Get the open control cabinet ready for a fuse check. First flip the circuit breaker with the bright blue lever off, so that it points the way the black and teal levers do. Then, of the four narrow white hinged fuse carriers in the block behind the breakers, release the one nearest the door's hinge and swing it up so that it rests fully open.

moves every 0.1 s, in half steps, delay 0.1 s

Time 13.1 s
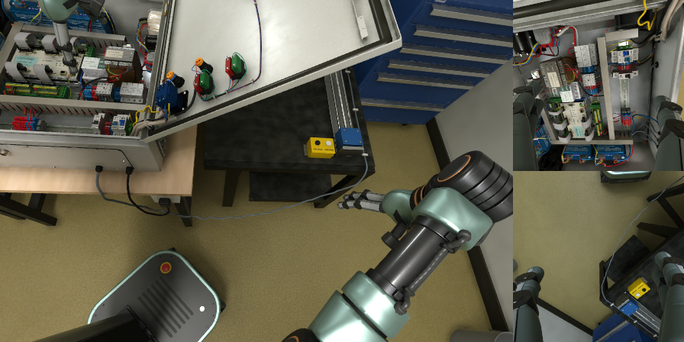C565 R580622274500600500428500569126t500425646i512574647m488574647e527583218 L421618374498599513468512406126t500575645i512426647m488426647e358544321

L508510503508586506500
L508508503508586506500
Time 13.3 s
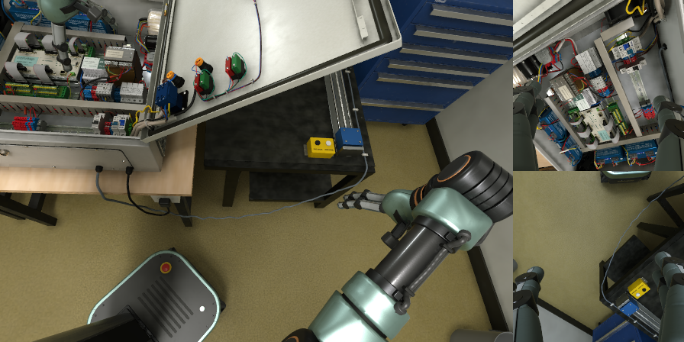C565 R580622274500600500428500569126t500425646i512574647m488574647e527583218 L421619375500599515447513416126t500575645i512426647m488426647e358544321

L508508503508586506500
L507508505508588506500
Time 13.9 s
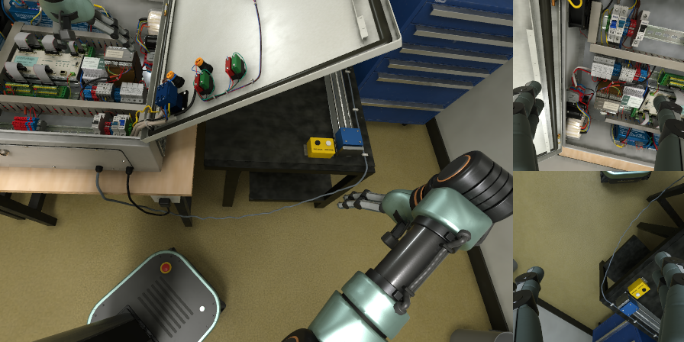C565 R580622274500600500428500569126t500425646i512574647m488574647e527583218 L425623377511598519401511501126t500575645i512426647m488426647e357545319

L508508506508586506500
L510508505508586506500
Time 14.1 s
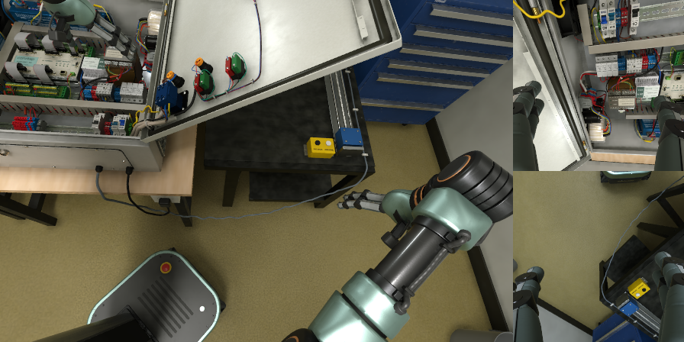C565 R580622274500600500428500569126t500425646i512574647m488574647e527583218 L425624378513597518403509523126t500575645i512426647m488426647e357546319

L510508505511586506500
L508508506511586506500
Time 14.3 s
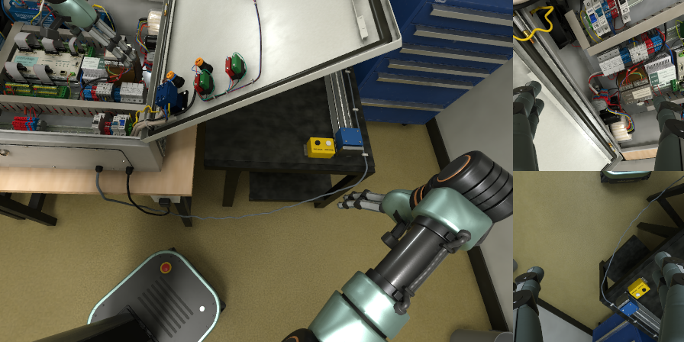C565 R580622274500600500428500569126t500425646i512574647m488574647e527583218 L427626379517597516419505558126t500575645i512426647m488426647e358549318

L508508506508588506500
L508510506508586506500
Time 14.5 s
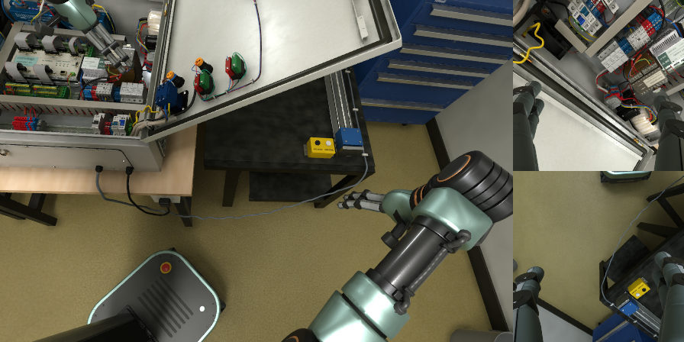C565 R580622274500600500428500569126t500425646i512574647m488574647e527583218 L427627380519597514434502575126t500575645i512426647m488426647e359550318

L510510505508586506500
L508508506510586508500
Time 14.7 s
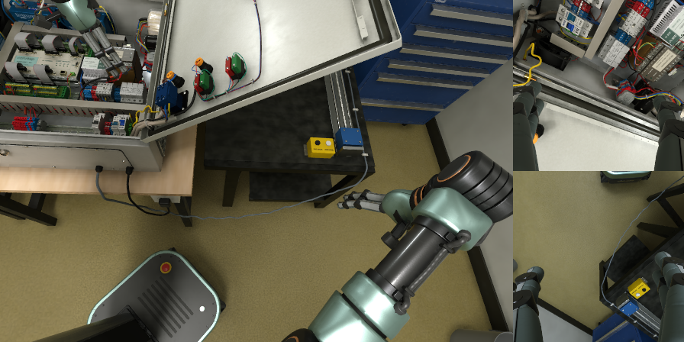C565 R580622274500600500428500569126t500425646i512574647m488574647e527583218 L428628380521597510460499592126t500575645i512426647m488426647e361554318

L508506506508578506500
L508506503507564505500
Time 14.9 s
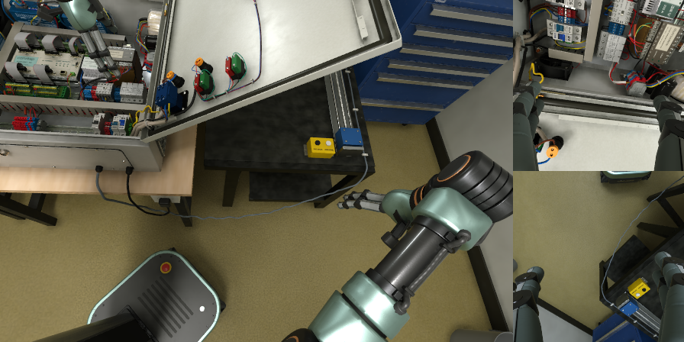C565 R580622274500600500428500569126t500425646i512574647m488574647e527583218 L430629382521598506496495600126t500575645i512426647m488426647e366559318

L506504500506542503500
hold
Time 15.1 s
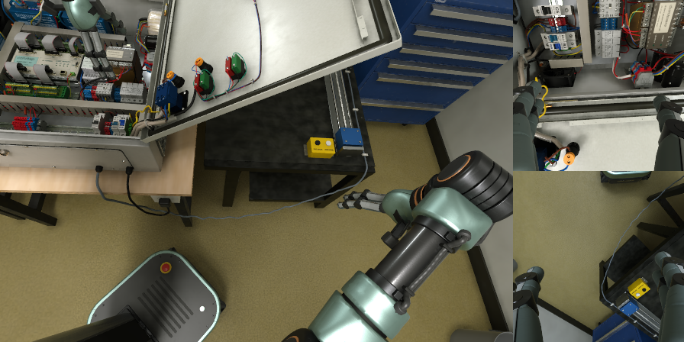C565 R580622274500600500428500569126t500425646i512574647m488574647e527583218 L430630382521598504511494599126t500575645i512426647m488426647e368561318

L499498496501504501500
hold
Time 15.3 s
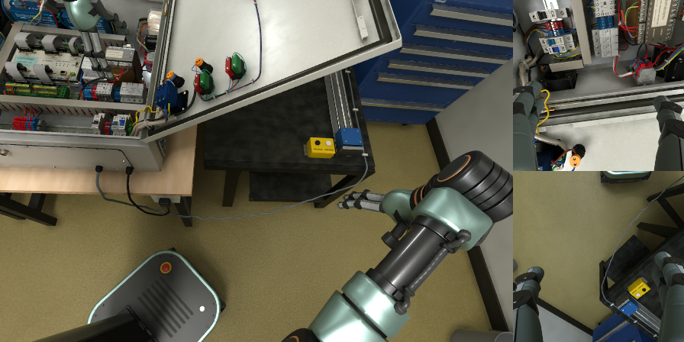C565 R580622274500600500428500569126t500425646i512574647m488574647e527583218 L430630382521598504515493599126t500575645i512426647m488426647e369562318

L500496497500500500500
R500504497 L499500499
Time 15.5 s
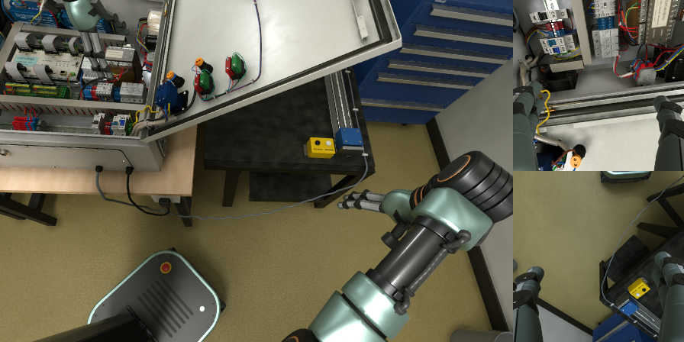C565 R580622274500600500428500569126t500425646i512574647m488574647e527583218 L430630382521598504515493599126t500575645i512426647m488426647e369562318

R500514497e501514501 L499512499e503518500
R500530497e501532501 L500528497e501534501
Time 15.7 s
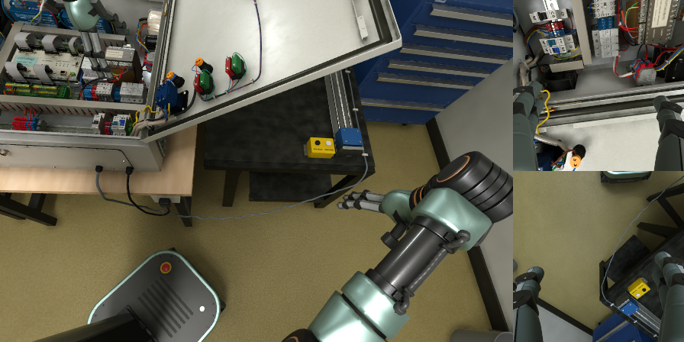C565 R580623274500600500428500569126t500425646i512574647m488574647e527584218 L430631382521598504515493599126t500575645i512426647m488426647e369563318

R499544496e501544501 L502542496e503548500
R500550497e500544500 L500550497e506552497
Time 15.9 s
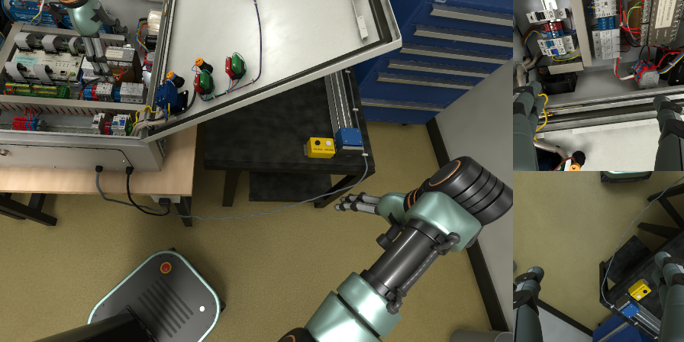C565 R580627274500600500428500569126t500425646i512574647m488574647e527586218 L430635382521598504515493599126t500575645i512426647m488426647e369565318

R500552497e500544500 L500552497e507554496
R500544497e501542501 L500542497e504548499
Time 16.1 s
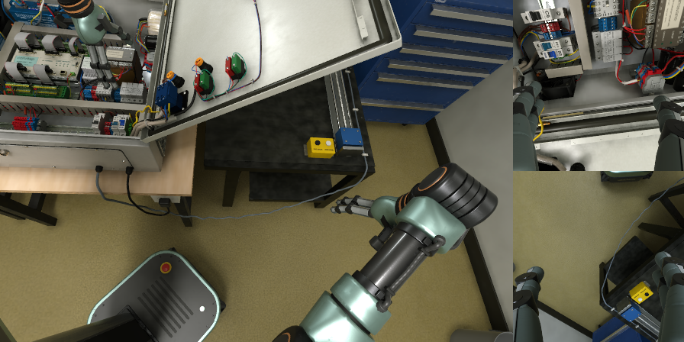C565 R580633274500600500428500569126t500425646i512574647m488574647e527591218 L430641382521598504515493599126t500575645i512426647m488426647e369570317

R500542497e501542501 L500540497e503546500
R500542497e501544501 L499540496e503546500
